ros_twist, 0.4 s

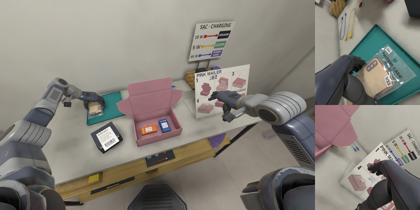R 438 -305 211, 26 -14 -96, 94 26 22, 96, tips 15 -12 123, 21 106 124, 4 106 125, -13 107 122, -28 104 102. L 630 414 45, 13 16 -98, -34 93 10, 85, tips 16 5 124, 21 -99 125, 4 -93 125, -13 -99 121, -28 -96 107. Base. Camera 114 -3 591, 69 -3 -73, -4 -100 0

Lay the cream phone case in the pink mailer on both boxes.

right_twist: {linear: {x: 0.000, y: 0.000, z: 0.000}, angular: {x: 0.00, y: 0.00, z: 0.00}}
right_gripper: {position: 0.096}
right_thumb: {thumb_x: 0.000, thumb_y: 0.000, thumb_z: 0.000}
right_index: {index_x: 0.000, index_y: 0.000, index_z: 0.000}
right_middle: {middle_x: 0.000, middle_y: 0.000, middle_z: 0.000}
right_ring: {ring_x: 0.000, ring_y: 0.000, ring_z: 0.000}
right_little: {little_x: 0.000, little_y: 0.000, little_z: 0.000}
left_twist: {linear: {x: -0.077, y: -0.038, z: 0.158}, angular: {x: -0.04, y: 0.06, z: 0.29}}
left_gripper: {position: 0.071}
left_thumb: {thumb_x: 0.000, thumb_y: 0.000, thumb_z: 0.000}
left_index: {index_x: 0.000, index_y: 0.000, index_z: 0.000}
left_middle: {middle_x: 0.000, middle_y: 0.000, middle_z: 0.000}
left_ring: {ring_x: 0.000, ring_y: 0.003, ring_z: 0.002}
left_little: {little_x: 0.000, little_y: 0.003, little_z: 0.002}
cmd_vel: {linear: {x: 0.000, y: 0.000}, angular: {z: 0.000}}
